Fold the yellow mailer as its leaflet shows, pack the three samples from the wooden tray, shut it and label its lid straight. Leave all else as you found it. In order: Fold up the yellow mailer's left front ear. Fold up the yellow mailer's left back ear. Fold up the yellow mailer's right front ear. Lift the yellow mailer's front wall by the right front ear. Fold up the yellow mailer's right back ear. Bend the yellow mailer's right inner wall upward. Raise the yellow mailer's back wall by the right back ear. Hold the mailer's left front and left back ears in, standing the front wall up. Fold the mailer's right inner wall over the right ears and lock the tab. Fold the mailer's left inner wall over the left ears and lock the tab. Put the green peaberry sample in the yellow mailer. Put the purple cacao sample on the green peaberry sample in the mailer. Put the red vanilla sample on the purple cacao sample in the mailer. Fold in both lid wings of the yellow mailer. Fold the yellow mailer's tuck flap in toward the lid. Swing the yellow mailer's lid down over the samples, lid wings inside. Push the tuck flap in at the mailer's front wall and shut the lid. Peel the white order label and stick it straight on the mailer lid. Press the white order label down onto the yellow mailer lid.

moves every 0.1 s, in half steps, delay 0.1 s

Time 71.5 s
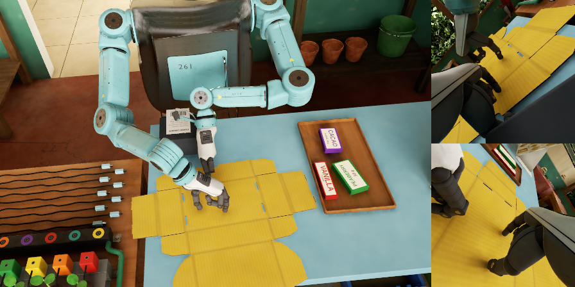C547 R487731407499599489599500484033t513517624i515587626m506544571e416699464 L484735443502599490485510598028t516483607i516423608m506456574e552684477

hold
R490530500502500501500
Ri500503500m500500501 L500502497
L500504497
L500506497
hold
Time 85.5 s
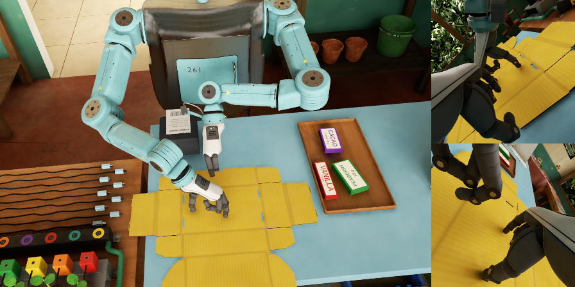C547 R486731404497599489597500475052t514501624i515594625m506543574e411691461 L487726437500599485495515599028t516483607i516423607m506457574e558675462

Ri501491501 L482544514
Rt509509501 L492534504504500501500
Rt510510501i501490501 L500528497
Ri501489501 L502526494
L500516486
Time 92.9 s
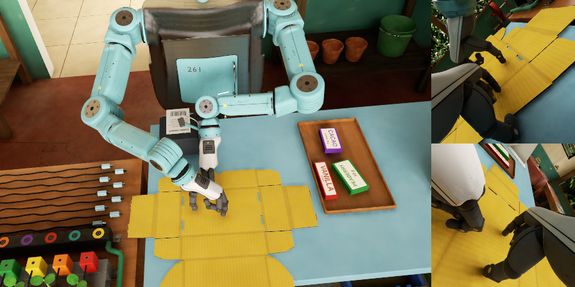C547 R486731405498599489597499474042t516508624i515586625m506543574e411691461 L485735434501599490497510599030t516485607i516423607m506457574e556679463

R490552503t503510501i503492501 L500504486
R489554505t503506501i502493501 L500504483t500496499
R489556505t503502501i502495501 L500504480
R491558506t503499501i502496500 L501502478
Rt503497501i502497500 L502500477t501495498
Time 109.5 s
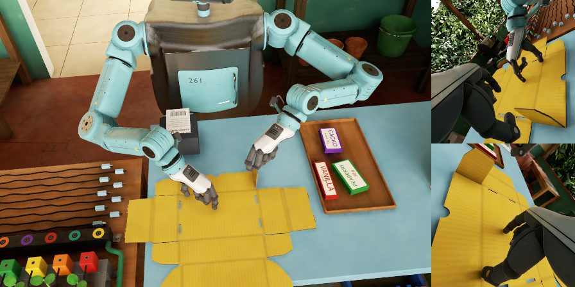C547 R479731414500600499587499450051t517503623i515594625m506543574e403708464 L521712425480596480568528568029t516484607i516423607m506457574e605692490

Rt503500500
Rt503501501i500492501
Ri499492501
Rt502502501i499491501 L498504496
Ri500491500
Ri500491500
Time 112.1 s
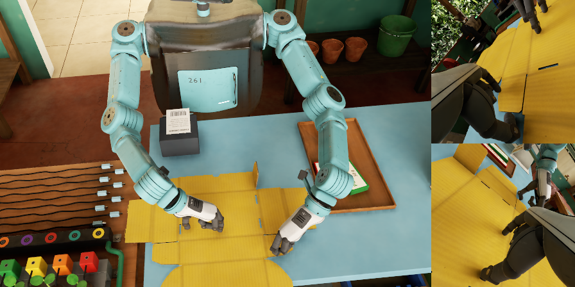C547 R483731391501600499599499489050t517501624i515588625m506543574e426691453 L535736377491599493575511565029t516484607i516423607m506457574e570690464

L473508493t500499500
Rt496506500i500506500 L475508494
Ri500507499 L477504494t503497499
Rt496507500i501508499 L480498493t505496499
L480490493
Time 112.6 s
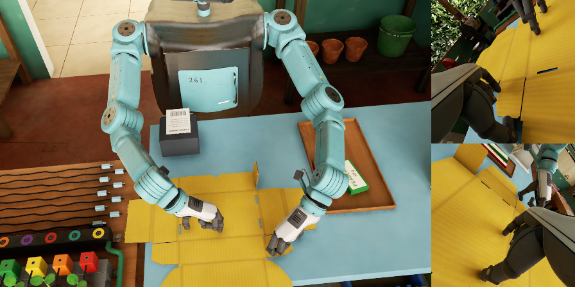C547 R482731391501600499599499488051t516500624i515588625m506543574e426691453 L534735377493599493575510565031t511486608i516423607m506457574e569690463

R494542498t495508500i500508499 L480482493t507495498
L477474494t508494497e504484498
Rt494509501i500508500 L475472494
Ri501509500 L469474495t509494496
Rt494509501 L465476494t510494496
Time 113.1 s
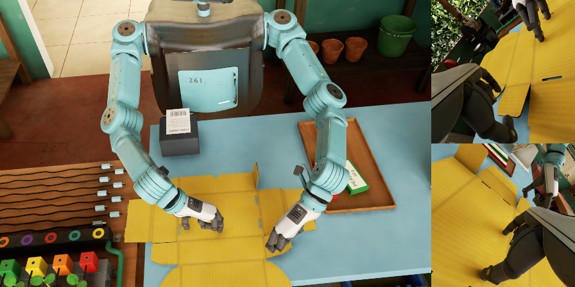C547 R482731391501600499599499488051t516501624i515590626m506543574e426691453 L533728377492599492575511565029t512484607i516423607m506457574e570687463

Rt494510500 L460482494
L457488494t509497498
Rt494512500i501504499 L457496494t508499498
Rt495512500 L469504495t507502500
Ri502502500 L504508491t505504501
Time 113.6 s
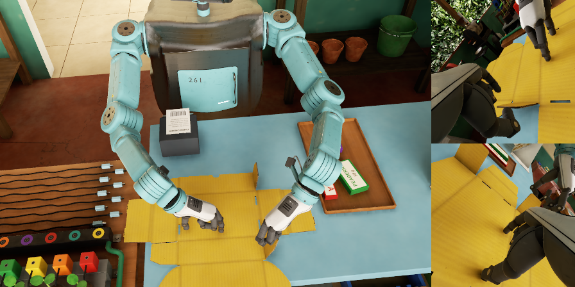C547 R482731391500600499599500488053t515501624i515595625m506543574e426691453 L525721376491599493575511565022t520477604i516423607m506457574e567683461

Rt495512500i502500500 L530508489t503505501
L527508490t503506502
Ri501498500 L513504492t496505501
Rt494513500i501498501 Lt494503501
Rt494514500i501497501 Lt494501500
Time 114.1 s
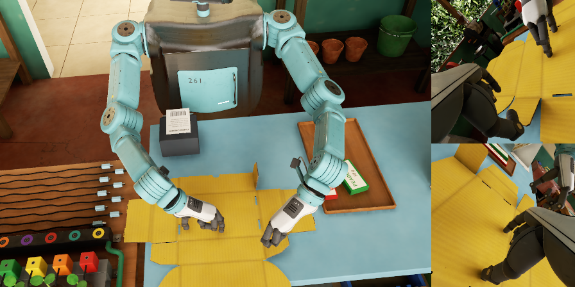C547 R482731391500600499599500488053t516501624i515595625m506543574e426691453 L530721375491599493575511565028t519483607i516423607m506457574e568683461

Ri501496501
Rt493515500
Ri501495501 Lt499500500
Rt493516500 L503506495
Ri501494501 L505506493
Rt495515500i501494501
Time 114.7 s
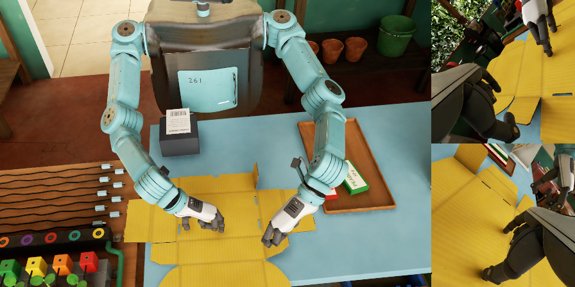C547 R482731391500600499599500488050t514503624i515593625m506543574e426691453 L530721375492599493575511565028t516483607i516423607m506457574e568683461

Ri501494501 L499504494
Rt497513501i501494501
Rt498511501i501494501
Rt499509501 L506514495
Rt500507501 L516528492
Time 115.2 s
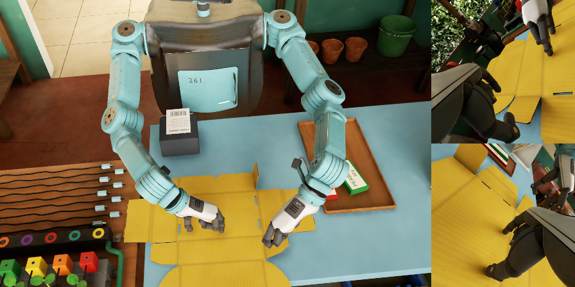C547 R483731391500600498599500488043t511509625i515591626m506543574e427690453 L531722375492599493575511565028t516483607i516423607m506457574e568683461

Rt502505501 L521538491501502498500
Rt503503500 L523540489
Rt504502500i501495500 L516546492
Rt505501500 L505556493
Rt506500500 L483548496
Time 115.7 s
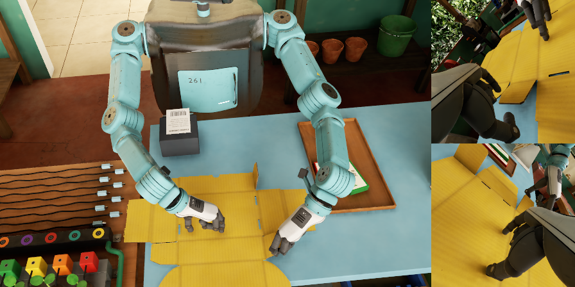C547 R483731390500600498599500489043t511509624i516591625m506543574e427690453 L535733374492599493576511564028t516483607i516423607m506457574e564686461

Rt507499501 L463524493500500500500
Rt507498501 L456490493498500503500
Rt507497501 L462460495495496507500
Rt507496501i500496501 L462446495492494511500
L452452495489494512500
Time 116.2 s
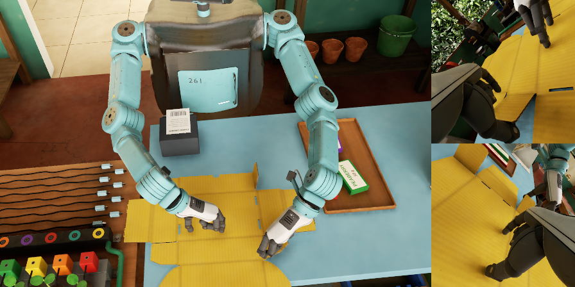C547 R483731390500600498599500489044t512508625i516589625m506543574e427690453 L525728373488599489574517566028t516483607i516423607m506457574e565687461

Rt507495500 L440466494489494512500e512504504
Rt506494500 L431482493489494512500
L429504493493494510500t501500500
Rt506493500i499498500 L431526493
Rt506492500 L440546494499500502500
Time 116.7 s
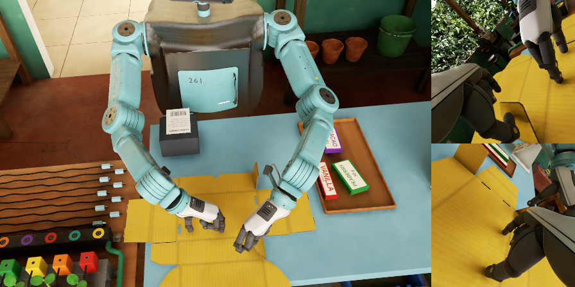C547 R483731390500600498599500489044t512507624i515589626m506543574e427690453 L508725372480596481569528567028t516483607i516423607m506457574e562690461

L455562495
Rt506491500i500499500 L472552495
L488528496
Rt506490499i501500500 L507498497
Ri501501500 L524466497
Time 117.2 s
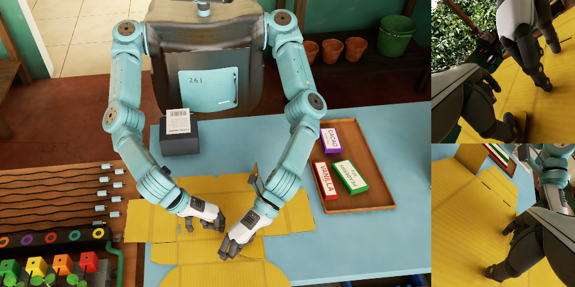C547 R484731390500600498599500489044t511506624i515588626m506543574e427690453 L502732372480596481569528567028t516483607i516423607m506457574e557693461

Rt506489499 L554442497t501501500
Ri500501500 L580444501
Rt506488499 L586446500
Rt505489499 L573436501e549466508
Rt505491500i500501500 L547446499
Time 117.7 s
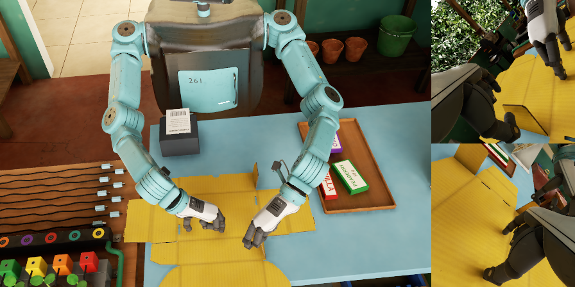C547 R483731390501600498599499489051t514500623i515590625m506543574e427691453 L520715373480596480569528567028t517484607i516423607m506457574e570687463

Rt505494500 L521476498
Rt505497500i500501500
Rt504498500
Rt504499500
Rt504500500
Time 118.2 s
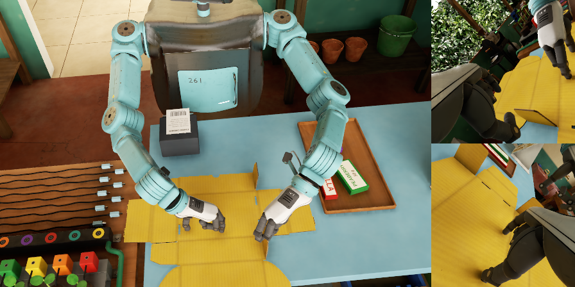C547 R483731390501600498599499489052t515500624i515591625m506543574e427690453 L523712373480596480569528567028t517484607i516423607m506457574e572685463

Ri500501501
Rt504501501
Rt504501501 L498504496
Rt504502501
hold
Rt504503501
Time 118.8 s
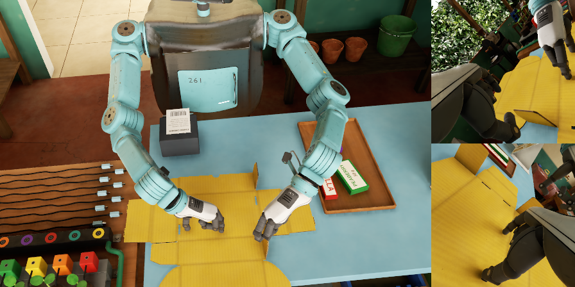C547 R483731390501600498599499489051t515501624i515591626m506543574e427690453 L522712373480596480569528567028t517484607i516423607m506457574e572685463

hold
R490534500t504503501 L496502502501502498500t499502501i499498501
R484496501t504504500 L481498526505514493500
R477452501i500499499 L467494553507526487500t499503503i499497503
R476410503501504498500t501501500 L460490567508532486500
R476402513500506497500t498500499 L459488571508532486500t500503504i500497504
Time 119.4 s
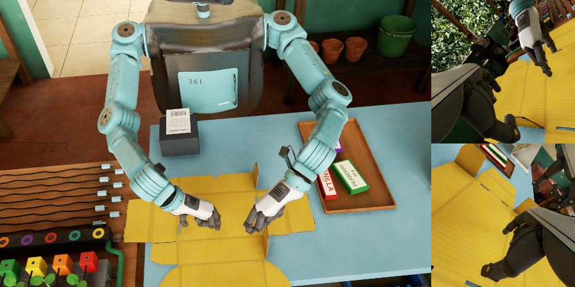C547 R479722391500600500599500488047t518505624i515591625m506543574e423687452 L517711382485598487580520556033t515486609i515420610m506457574e574685464

R464438530500514497500t497503493i500495493 L461492565509530487500i500498503
R451472548500522497500i500494493e405538523 L461494561509530487500
R440494567499528494500t499503493i500495492e386552539 L459494564509530487500t500503504i500498504
R436504580499532492500t500505491i500496493 L458494569508530486500t500501502i500499502
R434512586499534492500t500505491i500496492 L465508566508520489500t500503506i500497506e502496501
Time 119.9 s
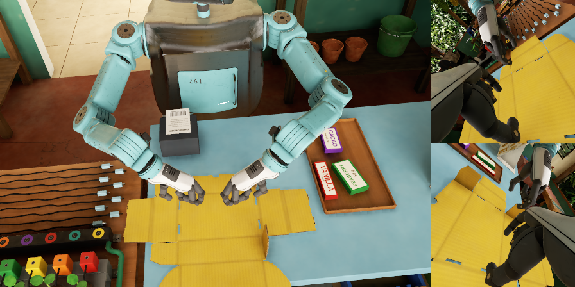C547 R466713405504600497595495468038t516510615i515582615m506543574e399696460 L507708400495600496594506533039t516490614i515416616m506457574e572683463

R432514584500534493500t500503498i500499500 L476532561507504490500t500502504i500499502
R432512584500534493500t500507499i501493499m500500498 L492554546506486495500t499504507i500498506
R435512581499534494500t501503496i501497495m500500501 L502564531504472498500t500502503i500499501
R457508557501524496500t500505499i501495498m500500499 L509568521503466500500t500503504i500498505
R483504524t500510498i501491498m500500497 L512570518500464500500t501502503i500497504
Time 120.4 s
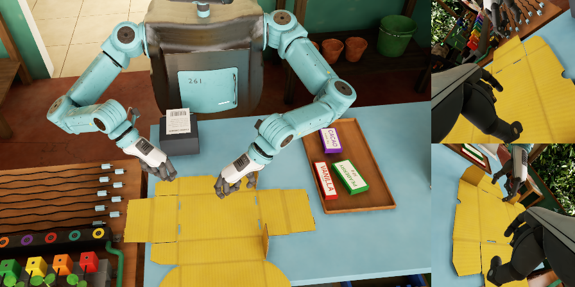C547 R451715425508599493581489442027t516518609i516576609m506543574e375702479 L505721412500600500589500546045t515495622i515413622m506457574e579689467

Rt499498500i499502500m500500501 L509566511500474500500t499502502i500497503
Rt500497497i499504497m500500502 L505556506500488500500t500501501i500499501
Rt500494498 L500548503500496500500
Ri500502499 L500544500
Rt500499500 L502546501t502499500
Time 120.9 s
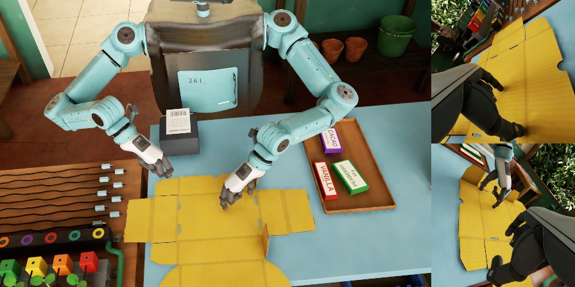C547 R450715426508599494581490442028t516517607i516577607m506544574e375702480 L505731413500600499582501557051t514499624i515410625m506457574e581694470

R501504496500500500500 Lt502497501
L506546502t502496501i501498500
Li501498501
Lt502495501
Lt502494501
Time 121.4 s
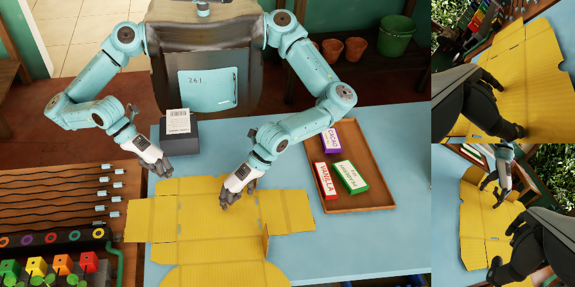C547 R450715426509599494581489442029t516517607i516577608m506544574e375702480 L505731413499600499583501556051t515500624i515411626m506457574e581695470

Li501497500
R500504493 L505548503t502493501
R500504490 Li501496500
hold
Lt501492502
Lt501492501
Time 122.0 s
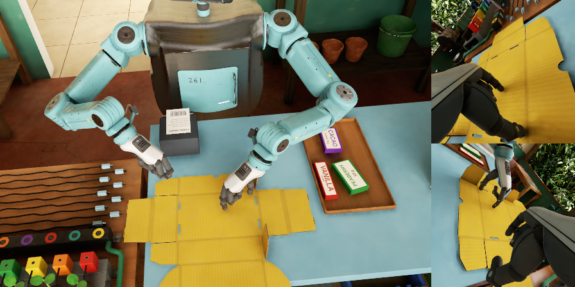C547 R450716425509599494581489442029t516517607i516577608m506544574e375702480 L506731413500600499582501557050t515499624i515410626m506457574e581695470

Lt501492501i500496499
R499506494 Lt501494501i501500500
R495534489 Lt500489500i500507500m500500497
R490568486 Lt501485500i501512500
R490580486 Lt501486500i501510500m500500497
R491574489 Lt501488501i501508501m500500497
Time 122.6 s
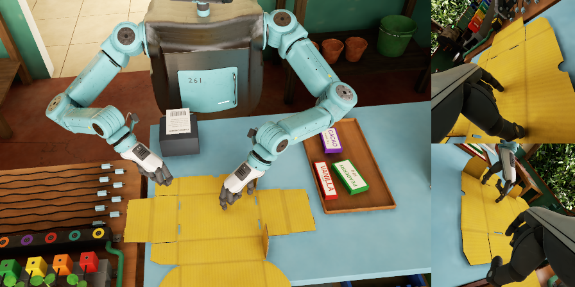C547 R449726424509599494581489442029t516517607i516577608m506544574e374706483 L505731413499600499582501557051t514500624i515411625m506457571e581695470

R496558492 Lt501490501i501505501m500500497
R502542494 Lt501492501i501503501m500500497
R516526494 Lt501493501i501502500m500500497
R530514496 Lt501494501i501501500m500500499
R527506497 Li501500500m500500501
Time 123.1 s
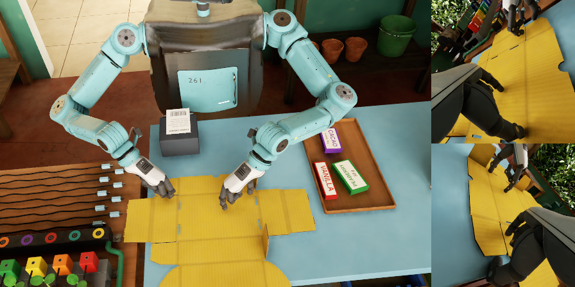C547 R450736423508599493581490442030t515516607i516577608m506544574e376710485 L505731413499600499582501557051t514500624i515411625m506456567e581695470

R523506499 Lt501495501m500500503
R520504497 Lm500500503
R517498497t504504499 Li501499501m500500503
R517492497 Lt501495501
R517484497t505506498 Lt501493501i501501501
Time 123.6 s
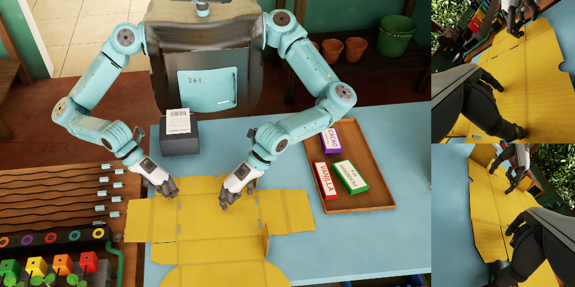C547 R452735423507600494581490442033t511513609i516577608m506544574e377710484 L505731413499600498582501557051t514501624i514412625m506457571e581695470

R518474498t506507497 Lt501491501i501502500m500500499
R521472498t507507496 Lt501490501i501504500m500500497
R527472497t508508495 Lt502489501
R530474496 Lm500500497
R534478497t507506496 Lt503489501
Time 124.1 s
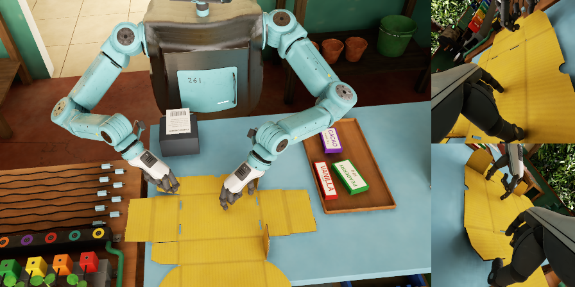C547 R454727423508599493581490442027t515518606i516577608m506544574e379708480 L506731413500600498582501557051t512501624i514414625m506457568e581695471

R533484499t506504497 Lt504490501i502501501m500499498
R534490500t505502498
R531494498 Li502500501
R504498491t503498500
R473500486t502496501 Lt503492501i501499500m500500501
